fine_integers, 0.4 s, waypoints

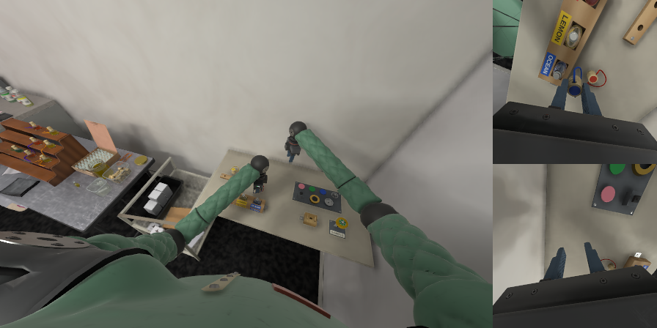R 864 -89 171, 0 0 -100, -95 -31 0, 36. L 639 68 114, 0 0 -100, 99 14 0, 25. Base. Camera 141 17 905, 64 15 -76, 22 -98 0
86420,-8867,17114,25385,-18504,37,3615,63925,6761,11431,-20637,-23685,28,2542,0,0,0

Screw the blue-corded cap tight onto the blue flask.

86407,-8826,17133,25264,-18583,-12,3615,61799,6273,11423,-20638,-23685,24,0,40,30,1
